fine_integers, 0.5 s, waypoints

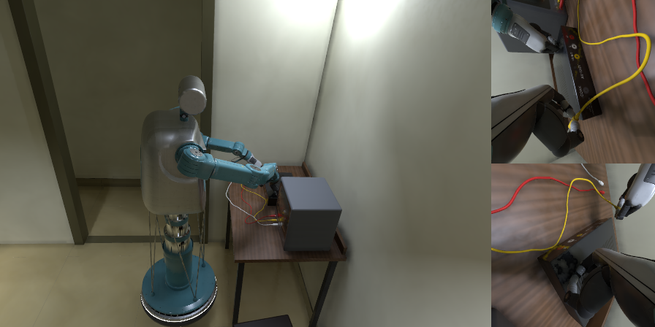R 586 4 62, 42 -41 -81, 16 91 -38, 0, tips 17 39 106, 20 48 107, 7 45 63. L 555 276 80, 55 43 -72, -55 83 7, 1, tips 18 -35 107, 19 -57 108, 7 -45 62. Base. Camera -92 -1327 1149, 28 81 -51, 96 -27 8
58570,423,6185,970,26134,-5764,0,1710,3902,10577,1986,4804,10672,668,4471,6273,55472,27602,8022,-6642,23124,3646,130,1765,-3470,10653,1887,-5655,10808,662,-4545,6237,0,0,0

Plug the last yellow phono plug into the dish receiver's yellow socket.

58421,48,5179,920,26132,-6017,46,1950,5502,9653,2191,3736,9839,669,4473,6262,52281,20298,6537,-2190,24819,2590,0,1873,-4767,10054,2057,-4452,10097,664,-4550,6224,7,0,1
